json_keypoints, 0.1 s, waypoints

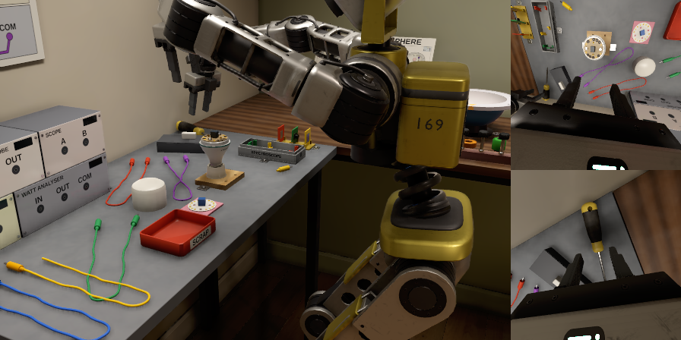R 622 -415 89, 22 -7 -97, -35 -94 -1, 48. L 477 -61 276, -3 -18 -98, 30 94 -18, 54. Base. Camera -73 1011 496, 31 -88 -36, -94 -33 -1
{"right": {"points": [595.8, -406.2, 206.1, 634.3, -383.1, 89.7, 610.2, -446.8, 89.0]}, "left": {"points": [481.3, -39.7, 393.7, 488.2, -26.0, 269.0, 466.2, -95.4, 282.2]}, "base": [0.0, 0.0, 0.000]}

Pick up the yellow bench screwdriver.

{"right": {"points": [595.8, -406.4, 205.9, 634.3, -383.2, 89.5, 610.2, -447.0, 88.8]}, "left": {"points": [476.4, -65.9, 427.8, 481.9, -56.5, 302.7, 459.5, -125.2, 318.4]}, "base": [0.3, 0.0, 0.000]}
